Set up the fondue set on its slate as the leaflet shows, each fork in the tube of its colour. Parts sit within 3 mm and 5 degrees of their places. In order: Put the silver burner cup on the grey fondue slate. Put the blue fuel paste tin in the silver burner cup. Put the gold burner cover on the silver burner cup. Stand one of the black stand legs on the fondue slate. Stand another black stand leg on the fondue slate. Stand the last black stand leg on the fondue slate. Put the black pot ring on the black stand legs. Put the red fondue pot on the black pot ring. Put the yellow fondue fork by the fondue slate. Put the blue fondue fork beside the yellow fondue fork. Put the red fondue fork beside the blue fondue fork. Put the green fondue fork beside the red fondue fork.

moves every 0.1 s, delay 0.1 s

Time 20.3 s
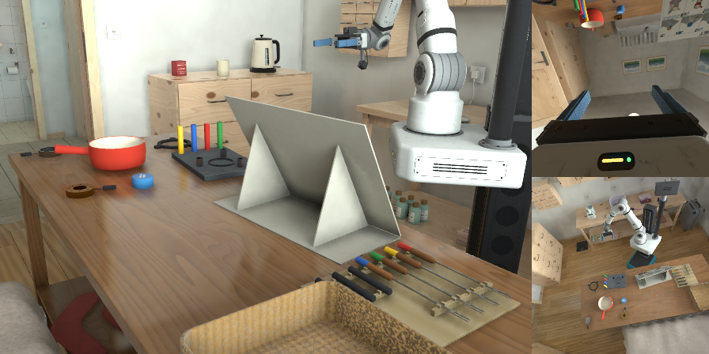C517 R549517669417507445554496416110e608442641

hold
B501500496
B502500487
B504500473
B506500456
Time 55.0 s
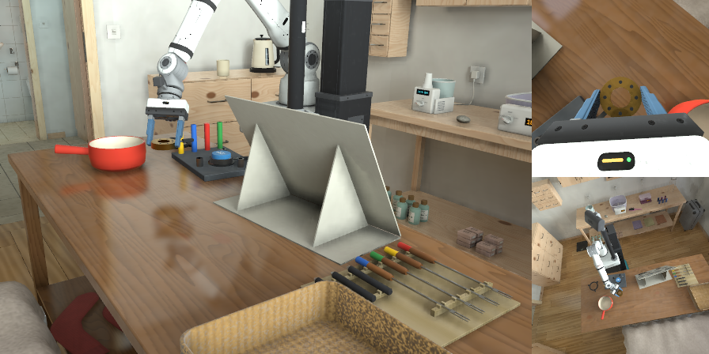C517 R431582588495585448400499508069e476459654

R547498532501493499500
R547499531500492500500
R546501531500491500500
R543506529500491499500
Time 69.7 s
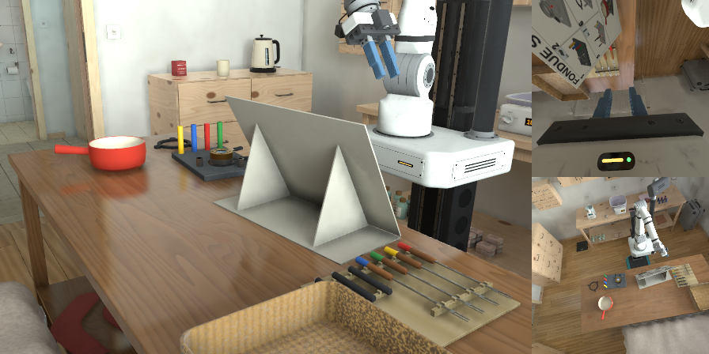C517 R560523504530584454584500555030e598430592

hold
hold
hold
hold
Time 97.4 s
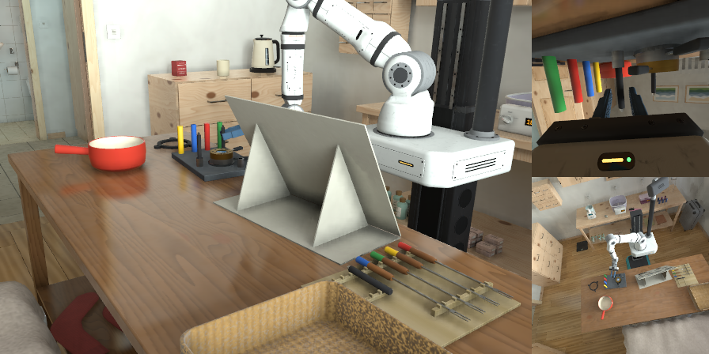C517 R466584631406525475526501403030e527478640

R517470497512493499500
R516461491517489499500
R514456483521485499500
R512455476524481499500
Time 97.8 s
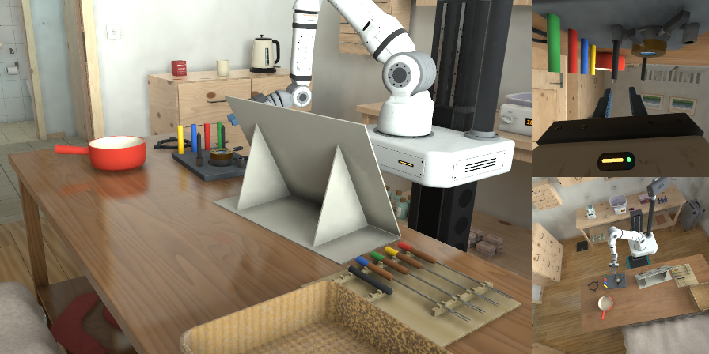C517 R473570628410532470538520409030e538463636

R511457468525479499500
R511460462524478500500
R510464457522477501500
R510468454521477501500
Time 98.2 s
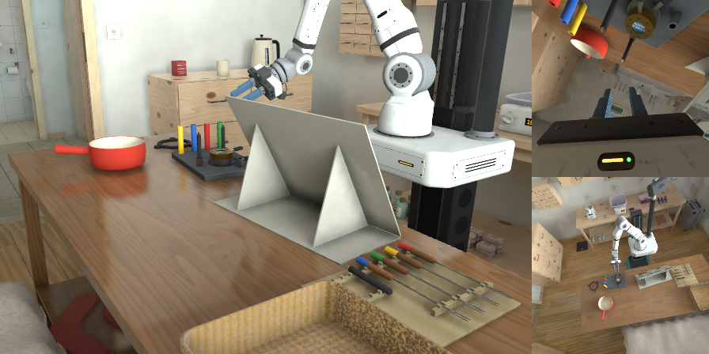C517 R479551611424547456565550443030e559440613

R509472451520476501500
R510475449519476502500
R509478448518476503500
R510481447517475503500
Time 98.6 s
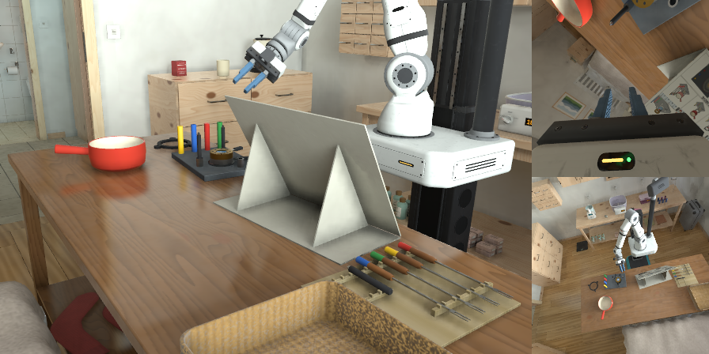C517 R483540590440560448576564485030e573433597

R510483446516475503500
R510486445515475504500
R511488444514475504500
R511490444513474504500
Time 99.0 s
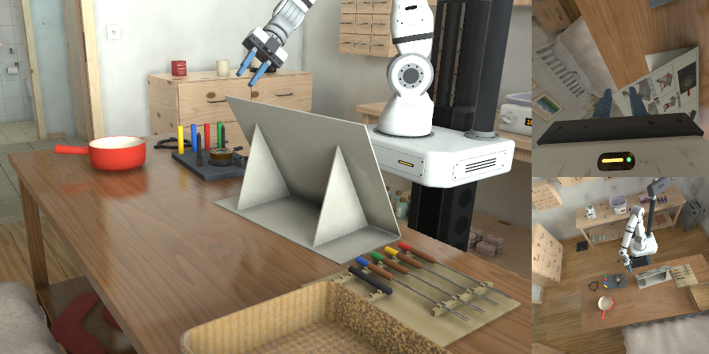C517 R487534566456571444570566529030e582431590

R512492445513474505500
R512494444512474505500
R512495444512474505500
R513497444512473505500
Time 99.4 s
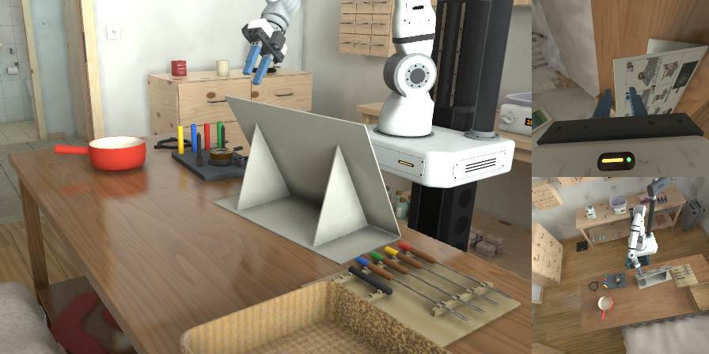C517 R492531543472579445546561565030e584431586

R514500444511473506500
R514502444510472506500
R515503445510472505500
R515505445510472505500
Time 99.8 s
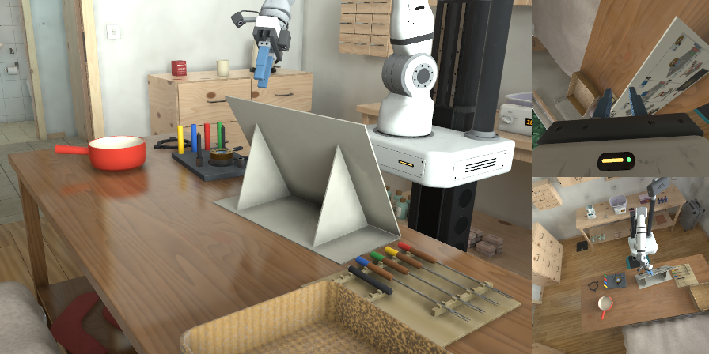C517 R497531519486586451509550586030e578432581

R516507446509471506500
R517509447509470506500
R518512448509470506500
R518514448508470507500
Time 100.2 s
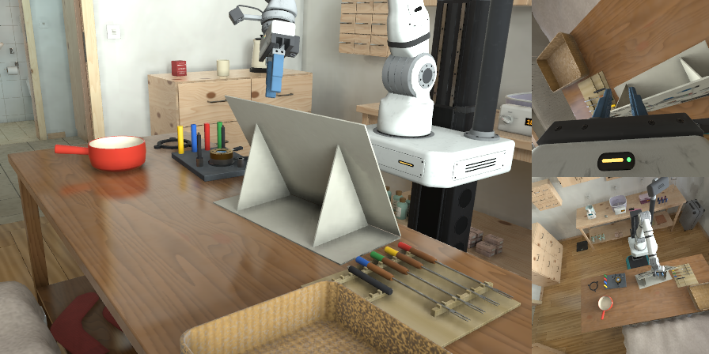C517 R504535496497592461466536587030e570435569

R518515449507469507500
R519517451508469506500
R520521453508468506500
R522524455507468507500
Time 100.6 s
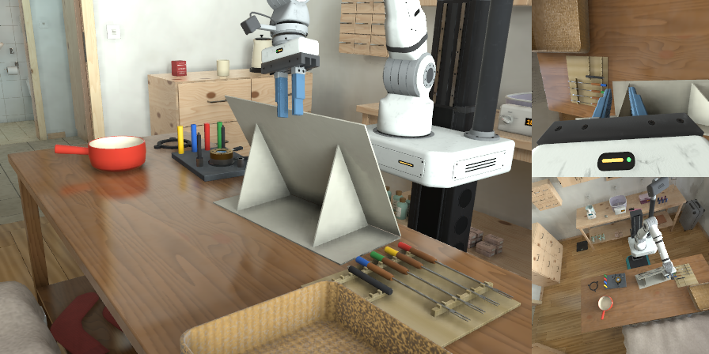C517 R511541477503596472431523569030e565440557

R522526458507468507500
R523529461507467506500
R524533464507467506500
R524536467507467506500
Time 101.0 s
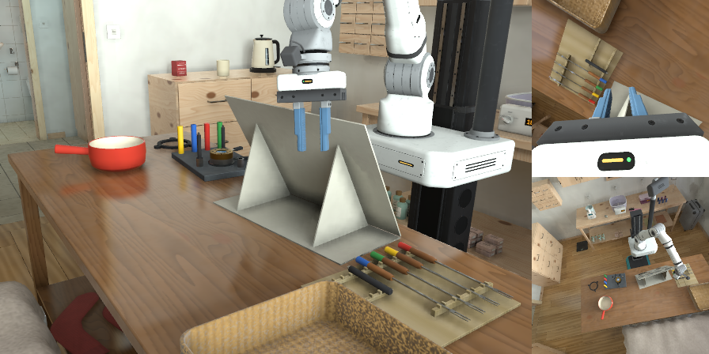C517 R520553459505599485405509529030e562450539

R525539472506468505500
R525543476506469505500
R525545482506470505500
R524546487506472505500
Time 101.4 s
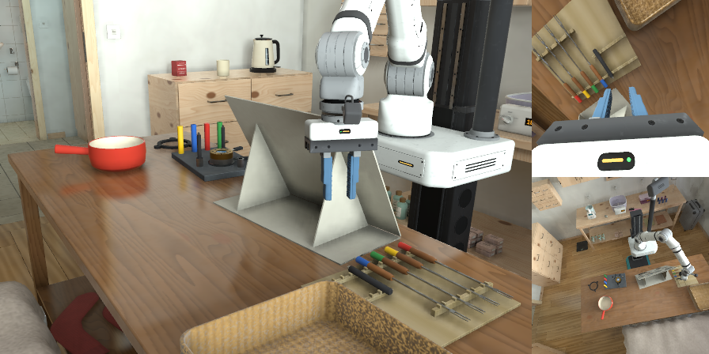C517 R530571447502600497402501482030e563462523

R522545493506475504500
R520541496505479503500
R515531499504485502500
R509520500503490501500
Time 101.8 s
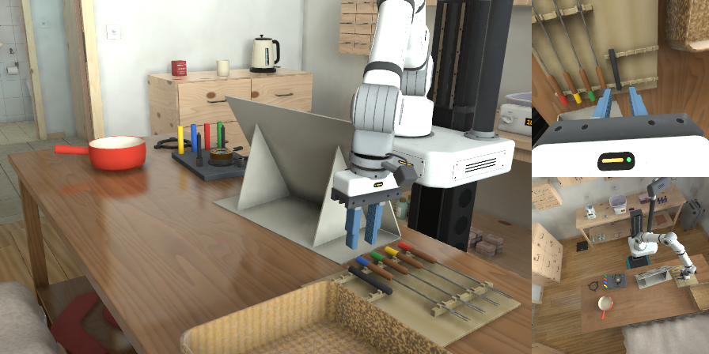C517 R540591444496600507415500447030e567474510

R504509500
R502503501500499500500
hold
R500499500
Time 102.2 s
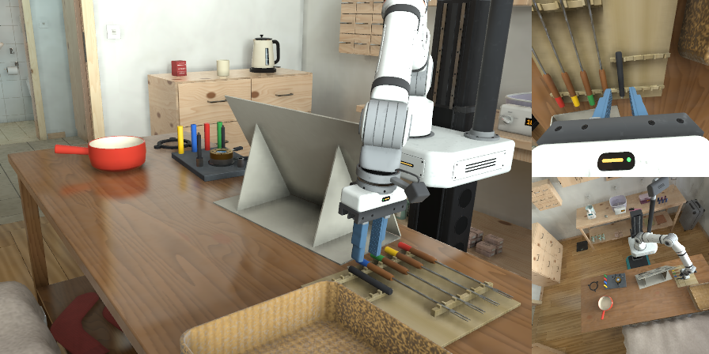C517 R541593445495600507418500443030e568476508

R499500500
R500504501
R500509502
R499515502
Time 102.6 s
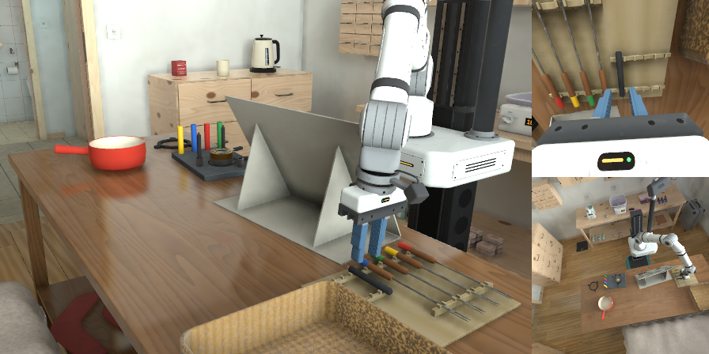C517 R541595445496600507418501443030e568477508

R498520502
R498520501
R499517501
R499512500
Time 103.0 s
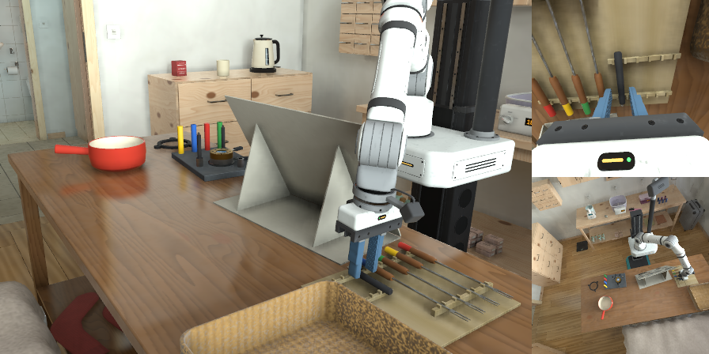C517 R540603445496600507418501443030e566481506

R500508501
R500504500
hold
hold
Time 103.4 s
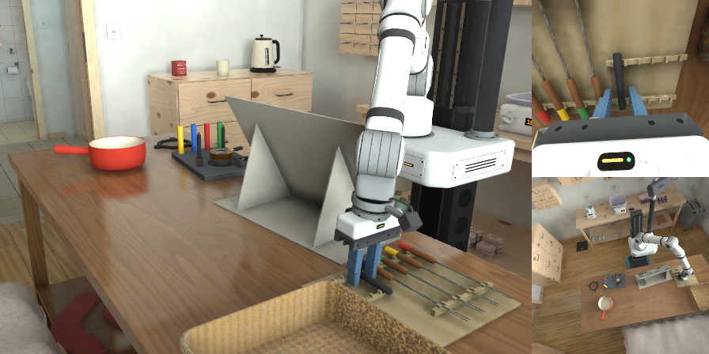C517 R540605445496600507418501443030e566483505

hold
R500499500500500501470
hold
hold
hold
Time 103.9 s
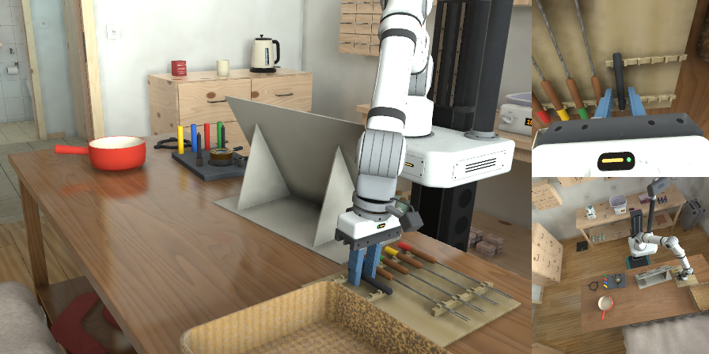C517 R540605445495600507418500443018e566483505

hold
hold
R500499500
R500496500500500499500
R499489500500501499500
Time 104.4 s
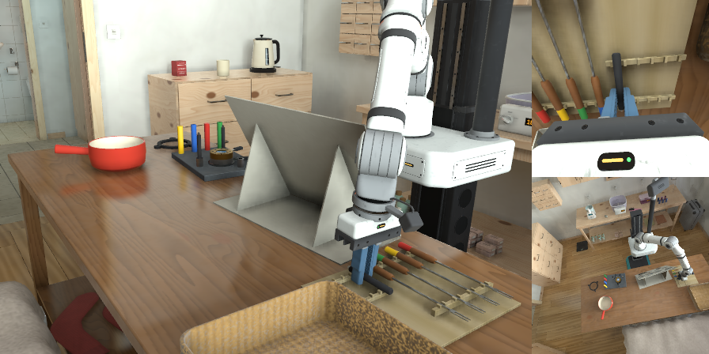C517 R540605445495600508418500443011e566482505

R497480500499503499500
R494470500498506498500
R490461500497510496500
R485454501495514494500
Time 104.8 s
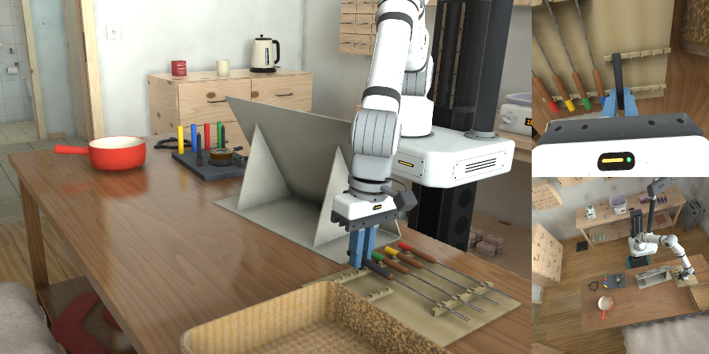C517 R538593445499600505413501451011e565475510

R482451504494518492500
R480450509495520490500
R479451514495521489500
R478454519495522488500
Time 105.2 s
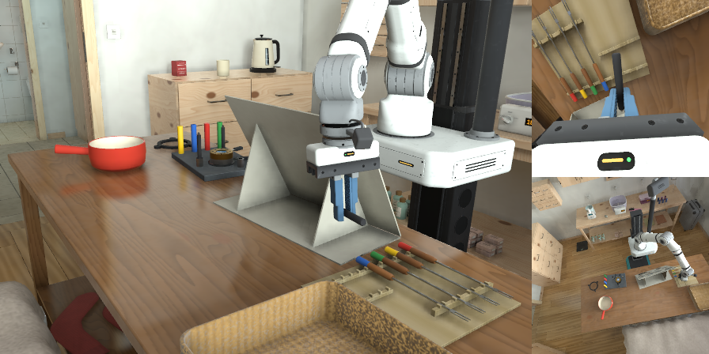C517 R529572449512599495403511478011e560464522

R478456524495523487500
R479459529496523486500
R479462532496523486500
R479465536496523485500
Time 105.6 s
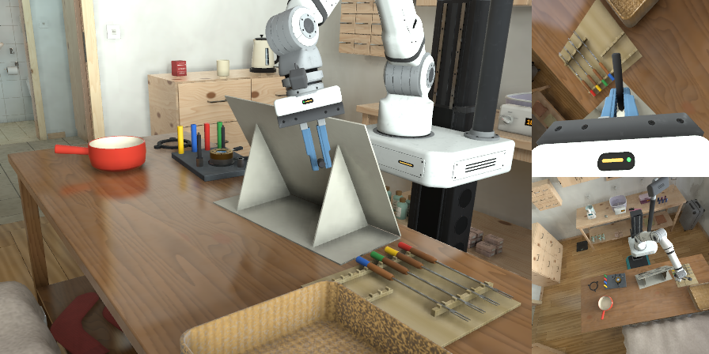C517 R521556459526595483404527506011e556457533

R479468539497523485500
R480472541497524484500
R480475543496524484500
R480477545496524484500
